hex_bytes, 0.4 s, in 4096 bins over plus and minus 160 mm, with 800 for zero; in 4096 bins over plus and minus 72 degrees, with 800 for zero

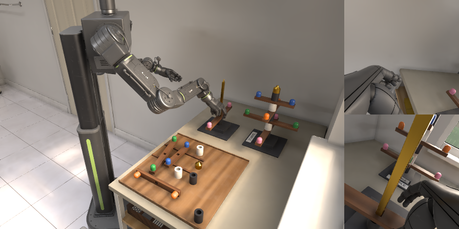R 245 636 1132, 16 96 24, 83 0 -56, 49, tips 12 8 105, 20 70 106, 5 70 106, -8 34 51, -18 33 46. L 22 543 1416, 64 51 -57, -58 -16 -80, 81, tips 13 10 103, 18 -89 104, 3 -90 105, -11 -90 102, -24 -88 86. Base. Camera 742, 0 49 87, 100 1 0

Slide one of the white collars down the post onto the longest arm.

7AD86F6248008038005F98008008008008008008008008008017FC818800800800804804805800800800000800800800800800800800800800800800800800800800800800800
